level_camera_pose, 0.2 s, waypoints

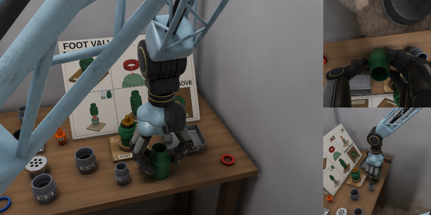R 1 494 514, 0 100 0, -100 0 -9, 58, tips 0 -37 176, 30 30 178, 0 45 178, -30 30 178. Camera 548, 0 55 84, 100 0 0
R500624379500600500400500491058t500500500i500500500m500500500r500500500

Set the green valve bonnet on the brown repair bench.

R500621379500600500400500490078t500488499i500516500m500510499r500516499
